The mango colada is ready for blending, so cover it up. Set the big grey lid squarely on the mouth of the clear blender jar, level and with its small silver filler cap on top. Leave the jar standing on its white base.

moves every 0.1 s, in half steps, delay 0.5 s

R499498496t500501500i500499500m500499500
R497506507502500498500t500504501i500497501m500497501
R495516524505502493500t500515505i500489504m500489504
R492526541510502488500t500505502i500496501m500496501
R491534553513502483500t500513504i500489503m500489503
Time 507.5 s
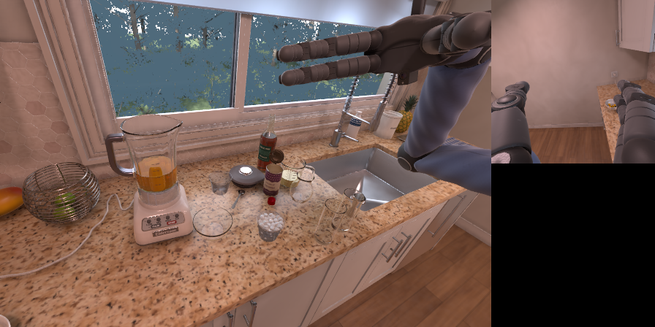C533 R528504319422507438443532576152t500408677i515590678m485590678e650580416

R489540564516504478500t500498499i500502499m500502499
R489544572519506473500t500508501i500495501m500495501
R489544572522508471500t500490496i500507497m500507497
R488542568522508469500i500506497m500506497
R487540564522506469500
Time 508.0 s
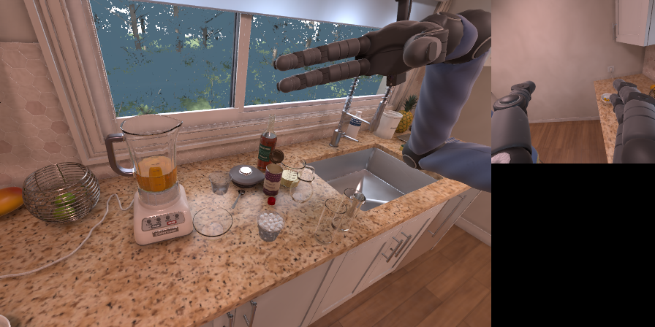C533 R527509327422515439446532578143t500418680i515583681m485583681e654578417

R488538558522506471500
R490534557522508471500e513394514
R490534557522508471500e513384512
R491534555522506471500e509386504
R487536554522506471500e502382502
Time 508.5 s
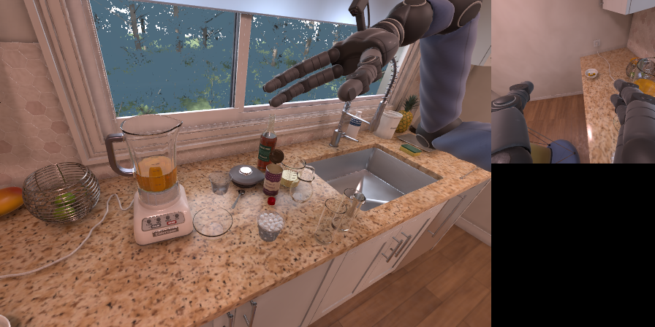C533 R525523347427544448457530585150t500414678i515585679m485585679e660560421

R486538558522506471500e495386497
R487540562522506471500e474412495
R487540564522508471500e460428494
R485546565522508471500e461420490
R485550571524506470500e466398483
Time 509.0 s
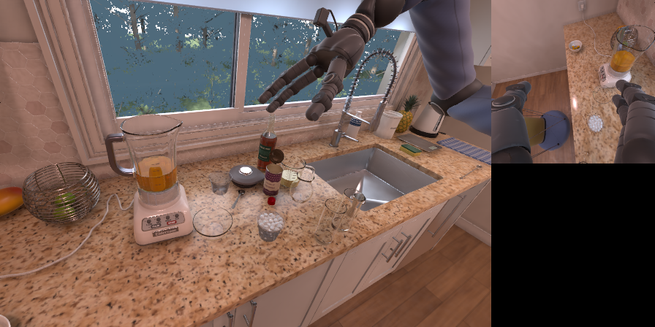C533 R522534364440571462469523592152t500411677i515587678m485587678e661533425

R483550573523506473500e466386475
R484552577519506475500e469390470
R484554579515504483500e477406470
R486552577510502492500e487416470
R488546568e494412464
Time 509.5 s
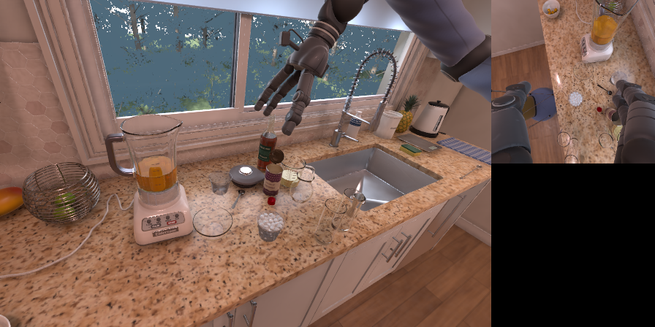C533 R520548384461590481479512597152t500411677i515587678m485587678e653507423

R489542562e493408459
R488544560502500502500e479416458
R486550568e465430460
R484556577e452450467
R485558581e446472477
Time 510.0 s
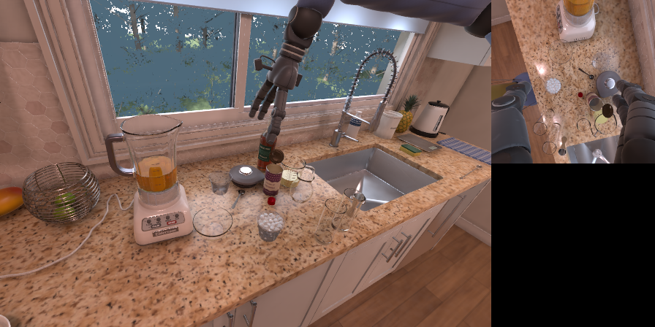C533 R517563407477597493483503599152t500411677i515587678m485587678e646479415

R487560581e442492486
R486558577e441506494
R487556570e443518502
R488548558e450526505
R489540543e459528507
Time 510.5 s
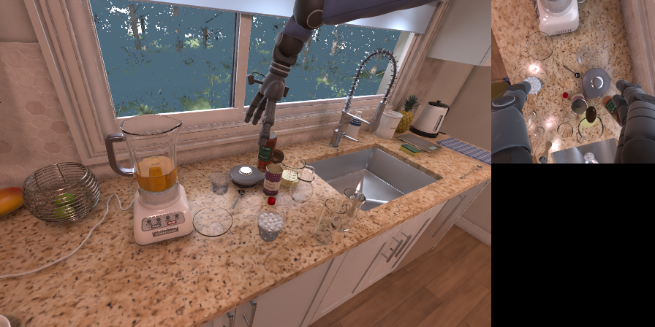C533 R514577428477597493483503599152t500411677i515587678m485587678e638457404

R491530533e467526507
R492518520
hold
R497500497
hold
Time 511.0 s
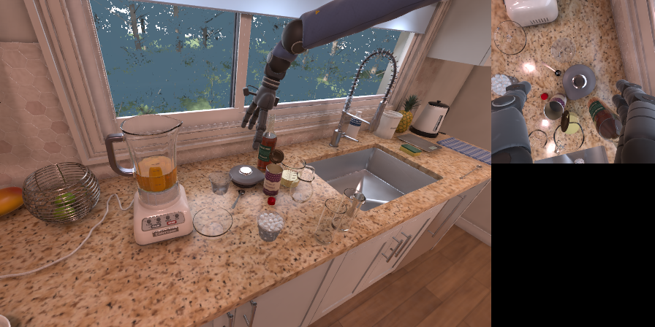C533 R512591449477597493483503599152t500411677i515587678m485587678e624457401

hold
hold
hold
R497496495
hold
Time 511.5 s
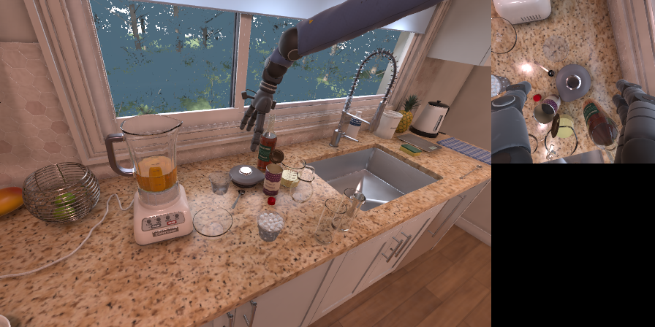C533 R511595453476597494483502599152t500411677i515587678m485587678e620460402

R499496494
hold
hold
R500518498
R500542498
R500564500
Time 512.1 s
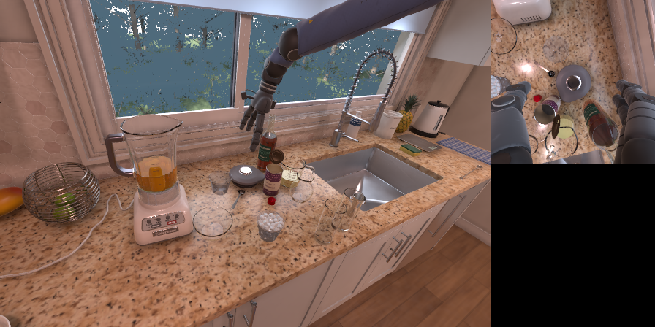C533 R511595453476597494483502599152t500411677i515587678m485587678e619460402

R500574500
R502580498
R502582498
R502582498e476556520
R500580498e473556516
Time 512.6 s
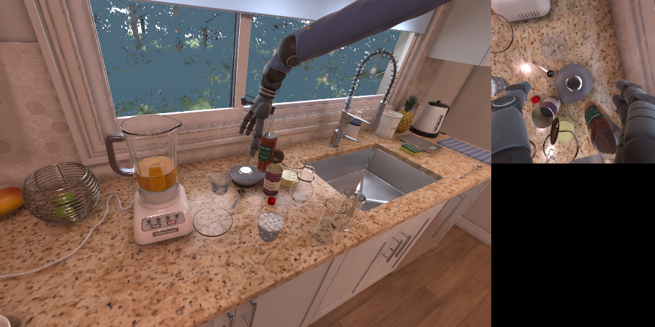C533 R511601453476597494483502599152t500411677i515587678m485587678e619463403

R497574497
R499566496
R499548496502502502500
R499534496
R501516496500502500500
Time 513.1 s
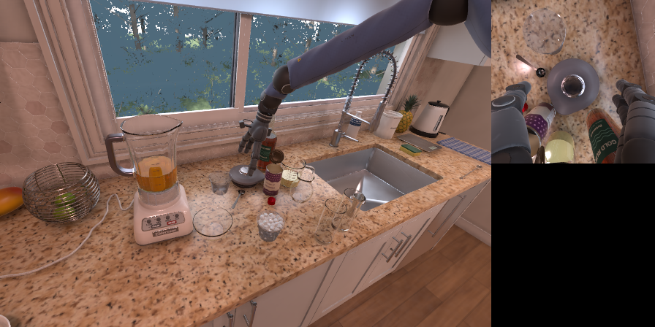C533 R511624453477597493483503599152t500411677i515587678m485587678e614476408

hold
hold
hold
hold
Rt500504500i500495500m500495500
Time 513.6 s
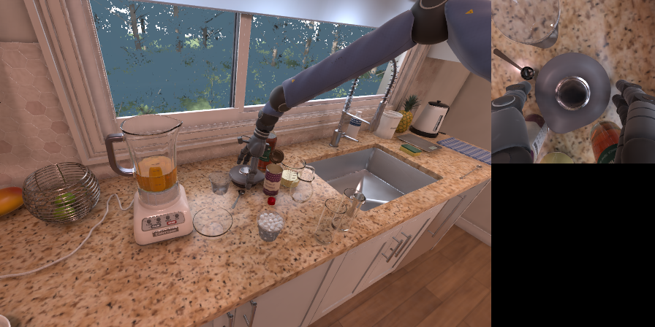C533 R511639453476597494484502599152t500411677i515587678m485587678e611486411

Rt500505500
Ri500495500m500495500
Rt500503500i500495500m500495500
Rt500503500i500495500m500495500
Ri500495500m500495500
Rt500503499i500501500m500495500
Rt500500499i500502500m500495500
Rt500513503i500489502m500490502
Rt500529505i500475503m500478503
R498494498t500543503i500466502m500468503
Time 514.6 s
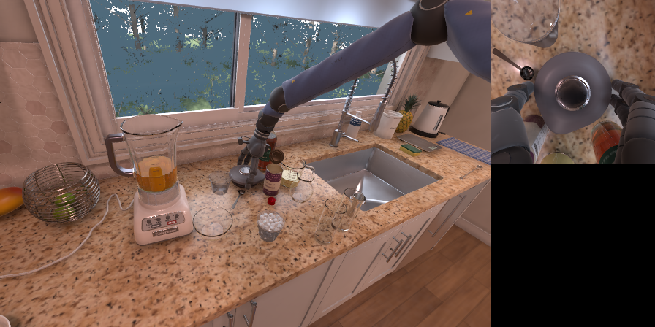C533 R511640453476597494484502599138t500418677i515578678m485578678e611487412

R496480501
R493460504t500543500i500467501m500466501
R491438506500498500500
R487424507
R481410506
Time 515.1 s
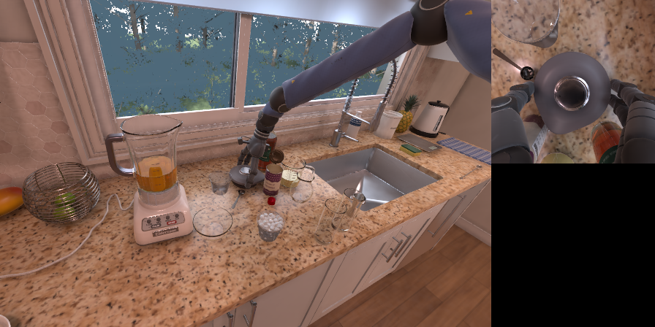C533 R511639453476597494484502599132t500421677i515575679m485575678e611487412

R478400503
R475394499
R472392496500498500500
R469394488500492500500
R466396483500486498500e467452462
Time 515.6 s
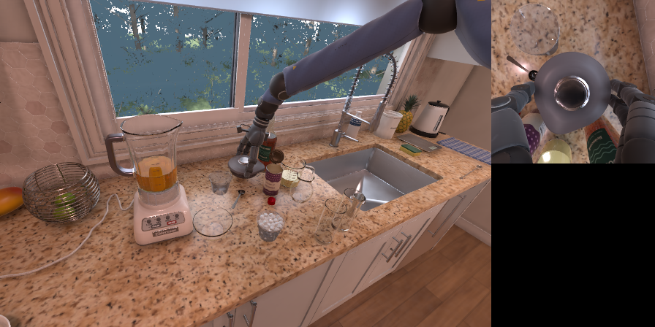C533 R508626455476597494484502599131t500421677i515575679m485574678e611480409

R462398475500484500500e462450457
R468422474500488502500e475464469
R486464485e487492488
R499492496e492508502
Re493512506
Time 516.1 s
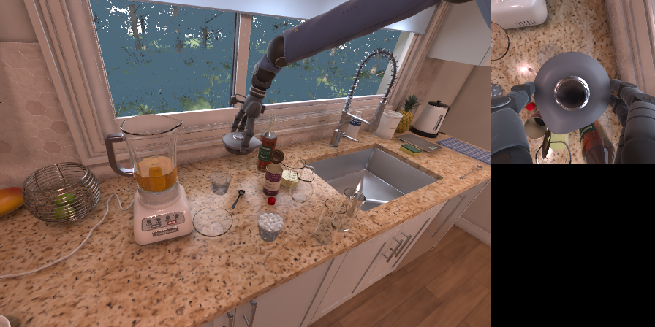C533 R501597455476597493480502598131t500421677i515574679m485574678e610465402

hold
R496494493
R490478484
R483460477
R475444469
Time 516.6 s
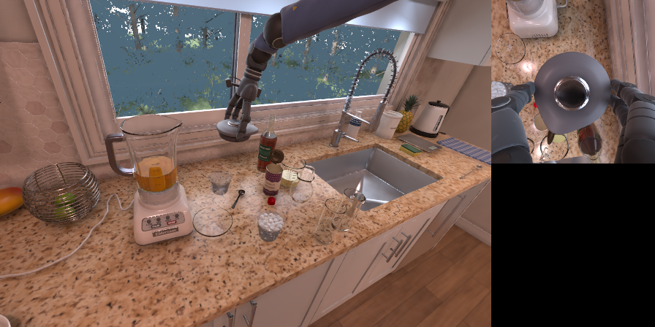C533 R496585452476597491473502596131t500421677i515574679m485574678e606456395

R467436462
R459424454
R454420447500498498500
R449422443500494498500
R446426440500490500500
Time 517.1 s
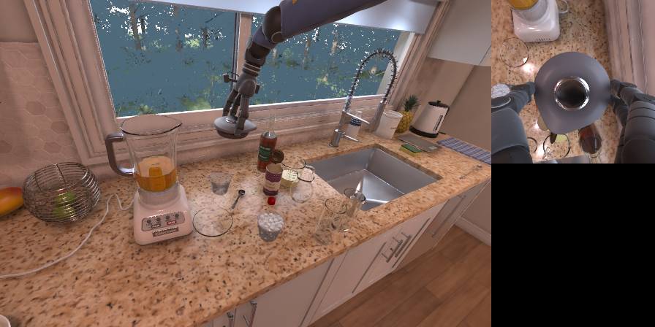C533 R494580449476597491473502596131t500421677i515574679m485574678e606454393

R443432436500486500500
R444440438500486500500
R446452440500488498500
R452462447500490500500
R462474457500492500500
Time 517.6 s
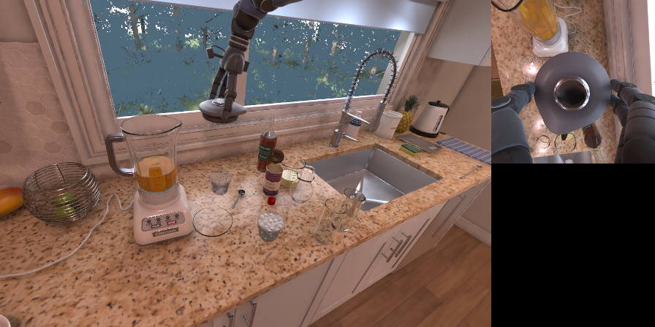C533 R482560436477597491470502596131t500421677i515574679m485574678e601444384

R473482469
R486488481
hold
hold
hold
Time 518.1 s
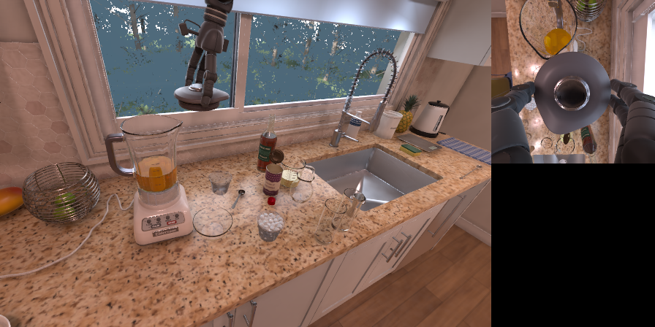C533 R467547421479597488460502592131t500421677i515574679m485574678e591439373

R486498483500494500500
R473498469500490500500
R462498455500484500500
R454496448500480502500
R449496442500476502500
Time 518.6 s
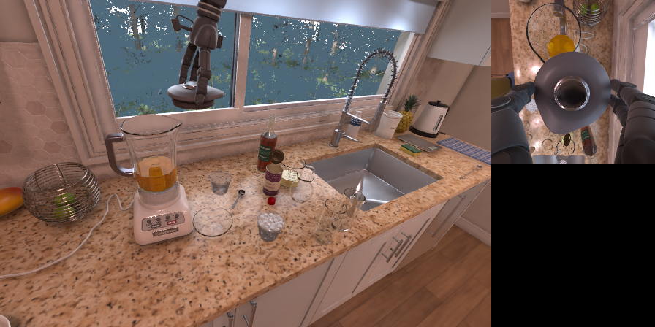C533 R465545418479597488459502591131t500421677i515574679m485574678e589439371

R443498436498472502500
R443498436500476502500
R449500442500484500500
R458510450
R472522463
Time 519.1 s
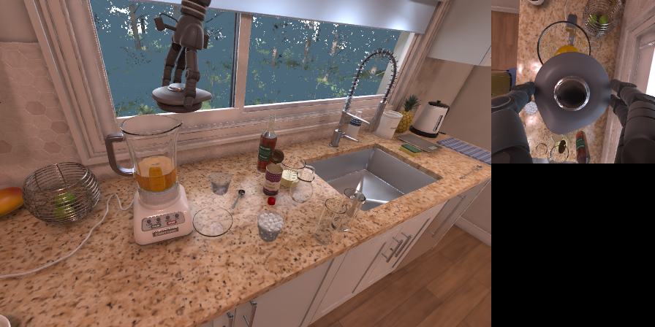C533 R456545408480597485447502585131t500421677i515574679m485574678e583440367

R486524483
R496522493
R502520498
R502516498
R502516498
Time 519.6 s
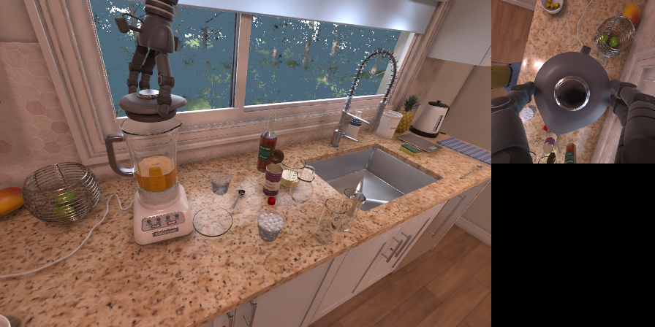C533 R442548393483597482434503575131t500421677i515574679m485574678e570443360

R502516498
R500516498
R500516498
R502514498
R502510498
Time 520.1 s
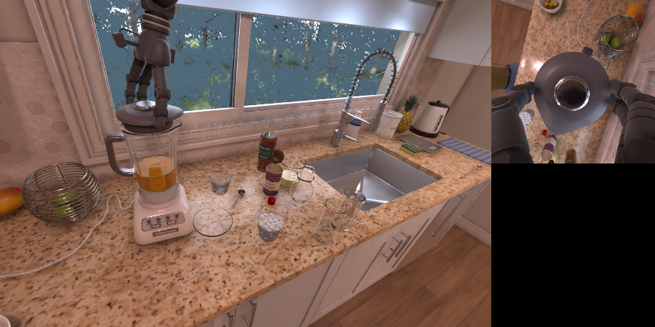C533 R441554392482597481434503575131t500421677i515574679m485574678e568446360

R502508498
R501508496
hold
hold
R499512496
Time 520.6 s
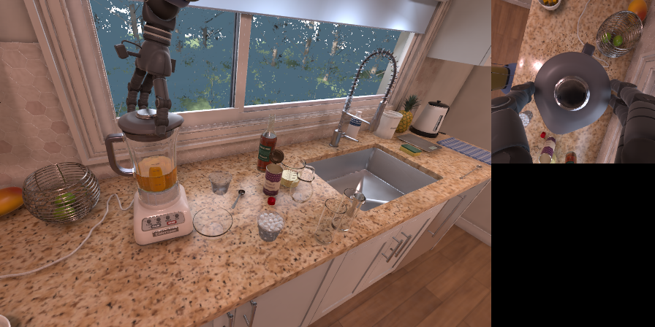C533 R441559392482597481434502575131t500421677i515574679m485574678e567448362

R499516496
R499522494
R499526494
R499528494
R499530494
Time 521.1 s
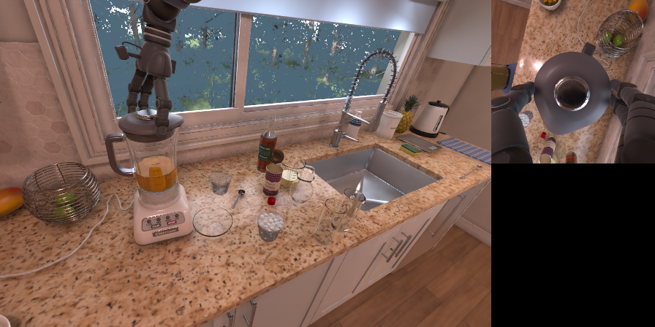C533 R441560392483597481434503575131t500421677i515574678m485574678e567449362

R499530494
R499528494
R501520494
R501512494
R501504494
